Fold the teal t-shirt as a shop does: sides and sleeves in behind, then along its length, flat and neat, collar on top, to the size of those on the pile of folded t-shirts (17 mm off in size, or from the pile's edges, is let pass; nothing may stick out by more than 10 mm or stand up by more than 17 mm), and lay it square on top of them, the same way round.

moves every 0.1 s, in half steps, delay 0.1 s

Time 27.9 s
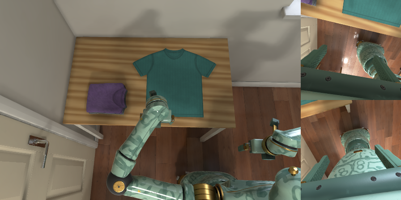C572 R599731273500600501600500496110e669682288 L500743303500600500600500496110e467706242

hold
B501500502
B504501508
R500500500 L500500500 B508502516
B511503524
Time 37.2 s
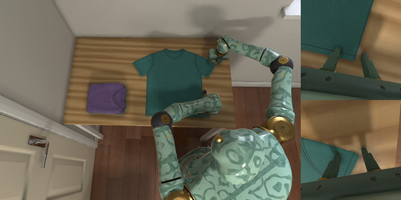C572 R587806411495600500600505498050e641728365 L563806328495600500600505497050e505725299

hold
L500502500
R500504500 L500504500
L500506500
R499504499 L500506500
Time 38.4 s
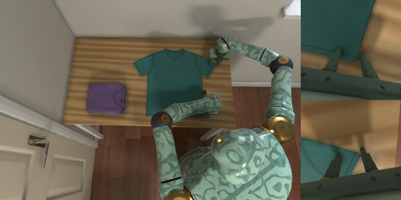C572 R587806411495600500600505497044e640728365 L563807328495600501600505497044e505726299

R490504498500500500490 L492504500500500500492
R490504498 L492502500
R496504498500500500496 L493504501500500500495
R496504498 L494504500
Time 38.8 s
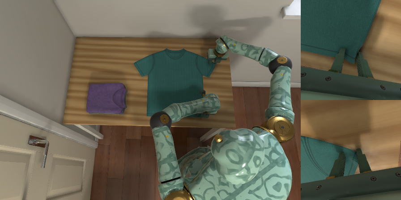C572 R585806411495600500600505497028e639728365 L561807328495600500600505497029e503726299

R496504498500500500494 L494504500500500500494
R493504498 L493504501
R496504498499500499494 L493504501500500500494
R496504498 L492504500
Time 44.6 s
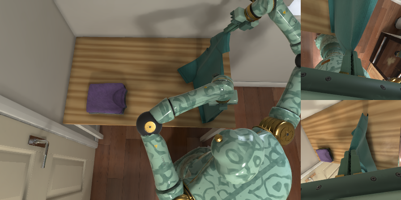C572 R579714403453588505588547498003e652700357 L573736320529596499596471498003e493690289

R524450488504500507500 L527450488499500487500
R527452488503500506500 L527452488500500489500
R527450488501502507500 L529452487500500489500
R529450487501502507500 L530450485499500487500
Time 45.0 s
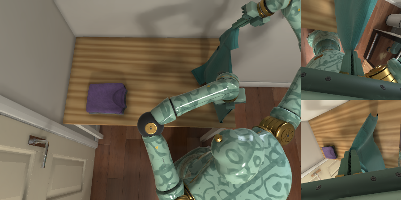C572 R585703401449585507586552498003e656697354 L579726318537593499593463497003e495687288

R532452487503502506500 L530450485499500487500
R530454488 L530454485500500489500
R527456488501500504500 L527460488499500490500
R523462489501500504500 L524464491499500490500
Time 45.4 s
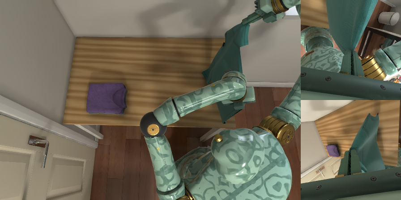C572 R592693398445583509583555498003e658694352 L586715315545589499589455498003e497684287

R520470492501502504500 L520470492500500492500
R516478493 L516476493500500494500
R509486495 L509488495
hold
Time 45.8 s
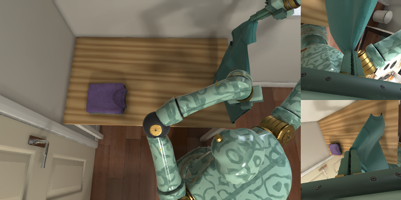C572 R596687396443582510582558498003e659692350 L590709314550587499587450498003e499682287

hold
hold
hold
hold
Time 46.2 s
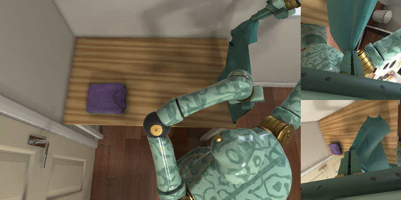C572 R596686396443582510582557498003e659692350 L590709313550587498587450498003e500682287

hold
hold
hold
hold
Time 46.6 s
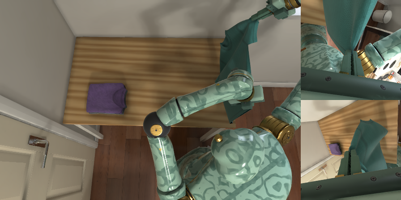C572 R596686396443582510582557498003e659692350 L590709313550587498587450498003e500682287

hold
hold
hold
hold
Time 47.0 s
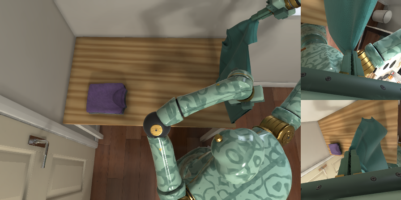C572 R596686396443582510582557498003e659692350 L590709313550587498587450498003e500682287

hold
hold
hold
hold
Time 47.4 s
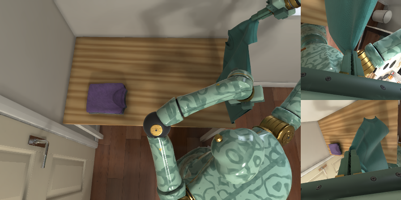C572 R596686396443582510582557498003e659692350 L590709313550587498587450498003e500682287

hold
hold
hold
hold
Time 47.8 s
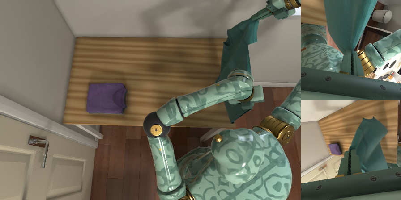C572 R596686396443582510582557498003e659692350 L590709313550587498587450498003e500682287

hold
R499500499 L500498497
R493500496 L493500496
R486502494 L488502493
R478504491501500499500 L482504492500500503500
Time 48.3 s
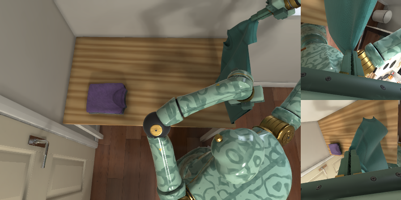C572 R596686396443582510582557498003e659692350 L590709313550587499587450498003e499682287

R472508491500500497500 L476506492
R469510491500500497500 L472508491501500504500
R465512492502500496500 L469512491501500504500
R461518493500500494500 L468518492500500506500
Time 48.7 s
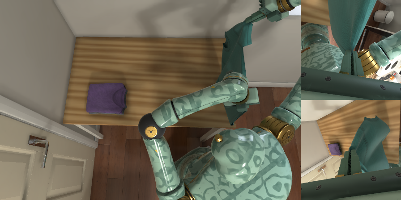C572 R590688394445583510583556498003e657692351 L585710312548588499588452498003e495682285

R456526494499498493500 L465526495500500506500
R452536496499500493500 L462536497498500507500
R446544495500500492500 L459546497500500508500
R444550495500500489500 L455554496500500508500
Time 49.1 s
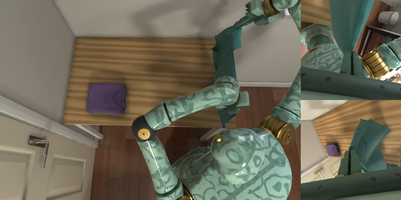C572 R581694393449586510586551498003e653692354 L578716310545590499590455498003e489684284

R441554495500500489500 L452556496501500507500
R438556495500500492500 L451558497501500507500
R439556497500500494500 L452558498500500508500
R443554498500500494500 L452556498500500508500
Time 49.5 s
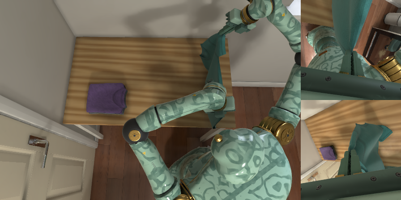C572 R568706393456589510590544498003e646694358 L568728310540592499592460498003e480690283

R442554500500500494500 L450554500500500508500e463534493
R439554499500500494500e459506514 L448554500
R443552498500500494500 L449552501500500506500
R465530497 L469532499
